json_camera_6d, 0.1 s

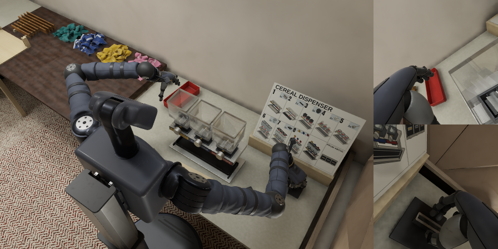R 513 274 1401, 5 62 78, 80 45 -41, 28, tips 15 25 124, 24 68 125, 6 68 125, -10 40 66, -22 39 60. L -83 -161 1428, 8 66 75, -60 63 -49, 96, tips 15 18 120, 21 -113 120, 4 -112 122, -13 -114 118, -28 -110 98. Base. Camera 1337, -5 -62 -78
{"right": {"position": [0.513, 0.274, 1.401], "rotation": [0.602, -0.644, 0.473, 0.797, 0.447, -0.407], "gripper": 0.028, "thumb": [0.015, 0.025, 0.124], "index": [0.024, 0.068, 0.125], "middle": [0.006, 0.068, 0.125], "ring": [-0.010, 0.040, 0.066], "little": [-0.022, 0.039, 0.060]}, "left": {"position": [-0.083, -0.161, 1.428], "rotation": [0.796, 0.407, -0.448, -0.599, 0.632, -0.492], "gripper": 0.096, "thumb": [0.015, 0.018, 0.120], "index": [0.021, -0.113, 0.120], "middle": [0.004, -0.112, 0.122], "ring": [-0.013, -0.114, 0.118], "little": [-0.028, -0.110, 0.098]}, "base": [0.000, 0.000, 0.000]}

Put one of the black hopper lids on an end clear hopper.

{"right": {"position": [0.514, 0.282, 1.412], "rotation": [0.600, -0.645, 0.473, 0.798, 0.443, -0.408], "gripper": 0.020, "thumb": [0.015, 0.029, 0.124], "index": [0.024, 0.063, 0.125], "middle": [0.006, 0.063, 0.125], "ring": [-0.010, 0.040, 0.066], "little": [-0.021, 0.039, 0.059]}, "left": {"position": [-0.083, -0.161, 1.428], "rotation": [0.796, 0.407, -0.448, -0.599, 0.632, -0.492], "gripper": 0.096, "thumb": [0.015, 0.018, 0.120], "index": [0.021, -0.112, 0.121], "middle": [0.004, -0.113, 0.122], "ring": [-0.013, -0.114, 0.118], "little": [-0.028, -0.110, 0.098]}, "base": [0.000, 0.000, 0.000]}
